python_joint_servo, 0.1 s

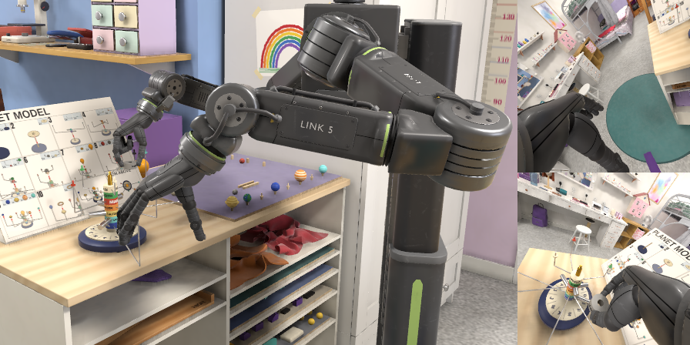R joints 38 32 -42 104 48 -70 28, 531 -75 164, -11 24 -97, 92 40 0, 14, tips 13 21 104, 13 58 105, 6 38 53, -8 36 47, -18 35 42. L joints 115 134 -113 134 66 -62 14, 287 471 216, 0 0 -100, -99 -17 0, 81, tips 13 10 103, 18 -89 104, 3 -90 105, -11 -90 102, -24 -88 86. Torso joints 810. Base. Camera 57 1223 525, 13 -95 -27, -99 -14 2
right.servo_j([0.671, 0.559, -0.742, 1.820, 0.831, -1.226, 0.493])
right.gripper.move(0.014)
right.move_thumb(0.013, 0.021, 0.104)
right.move_index(0.013, 0.058, 0.105)
right.move_middle(0.006, 0.038, 0.053)
right.move_ring(-0.008, 0.036, 0.047)
right.move_little(-0.018, 0.035, 0.042)
left.servo_j([2.001, 2.344, -1.972, 2.344, 1.152, -1.083, 0.238])
left.gripper.move(0.081)
left.move_thumb(0.013, 0.010, 0.103)
left.move_index(0.018, -0.089, 0.104)
left.move_middle(0.003, -0.090, 0.105)
left.move_ring(-0.011, -0.090, 0.102)
left.move_little(-0.024, -0.088, 0.086)
torso.move(0.810)
base.move(0.000, 0.000, 0.000)

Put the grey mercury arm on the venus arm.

right.servo_j([0.811, 0.433, -0.827, 1.678, 0.859, -1.229, 0.458])
right.gripper.move(0.000)
right.move_thumb(0.014, 0.036, 0.100)
right.move_index(0.015, 0.043, 0.101)
right.move_middle(0.006, 0.038, 0.052)
right.move_ring(-0.008, 0.035, 0.048)
right.move_little(-0.018, 0.035, 0.043)
left.servo_j([2.001, 2.346, -1.970, 2.344, 1.155, -1.083, 0.236])
